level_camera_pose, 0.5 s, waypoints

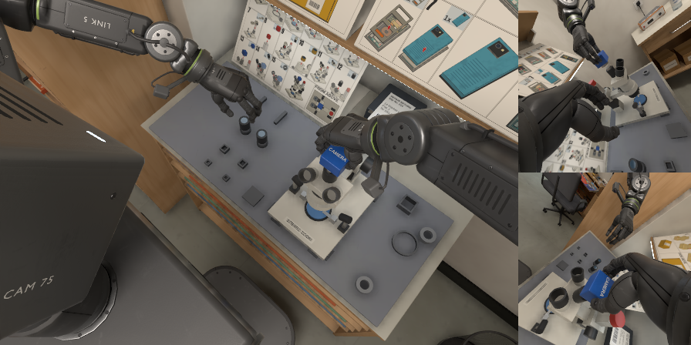R 113 572 292, 3 100 4, -73 0 68, 39, tips 12 14 104, 20 65 105, 6 65 105, -9 36 47, -18 35 42. L -66 613 415, 24 97 -9, -90 26 35, 40, tips 13 -12 104, 20 -66 105, 5 -65 105, -8 -34 55, -18 -33 50. Base. Camera 883, -4 91 42, 100 5 0
R528643323503600504427500568039t500500500i500500500m500500500r500500500l500500500 L483653354524597491410526535040t500500500i500500500m500500500r500500500l500500500 B500500500

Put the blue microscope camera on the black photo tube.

R527644323503600504427500568024t502521495i499489498m500489497r500499501 L484653354524597491410526535041i501500500
